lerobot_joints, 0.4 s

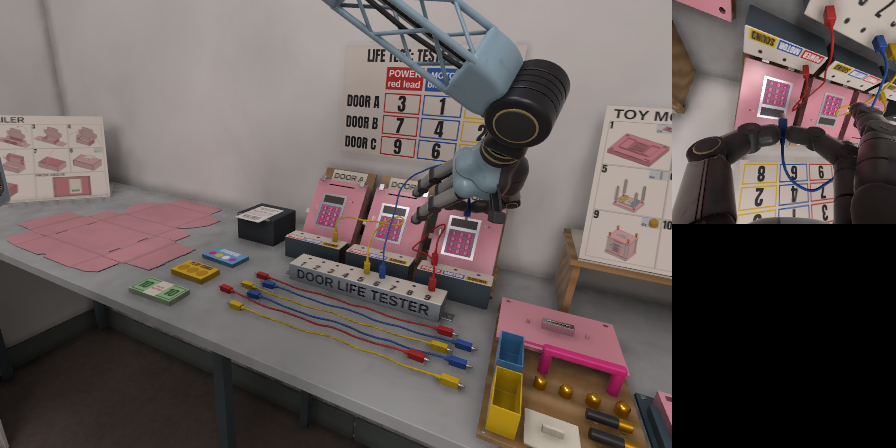R joints -55 70 -57 92 -65 -70 -24, 817 414 196, 26 65 -71, -92 38 2, 5, tips 0 -16 157, 30 94 177, 0 12 160, -30 94 177. Torso joints 589. Base. Camera 375 -188 402, 27 90 -34, 96 -27 5
{"j1.pos": -54.6, "j2.pos": 69.6, "j3.pos": -57.0, "j4.pos": 92.3, "j5.pos": -64.6, "j6.pos": -70.2, "j7.pos": -24.1, "grip.pos": 3, "thumb_x.pos": 0.0, "thumb_y.pos": -16.3, "thumb_z.pos": 157.3, "index_x.pos": 30.3, "index_y.pos": 94.3, "index_z.pos": 176.5, "middle_x.pos": 0.0, "middle_y.pos": 11.7, "middle_z.pos": 160.1, "ring_x.pos": -30.3, "ring_y.pos": 94.3, "ring_z.pos": 176.5, "t1.pos": 588.8, "forward.pos": 0.0, "left.pos": 0.0, "turn_left.pos": 0.0}

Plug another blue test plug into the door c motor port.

{"j1.pos": -51.5, "j2.pos": 75.7, "j3.pos": -51.6, "j4.pos": 89.9, "j5.pos": -57.4, "j6.pos": -69.4, "j7.pos": -30.9, "grip.pos": 0, "thumb_x.pos": 0.0, "thumb_y.pos": -0.9, "thumb_z.pos": 147.8, "index_x.pos": 30.3, "index_y.pos": 94.3, "index_z.pos": 176.6, "middle_x.pos": 0.0, "middle_y.pos": -12.5, "middle_z.pos": 144.6, "ring_x.pos": -30.3, "ring_y.pos": 94.2, "ring_z.pos": 176.6, "t1.pos": 589.0, "forward.pos": -0.1, "left.pos": 0.0, "turn_left.pos": 0.0}
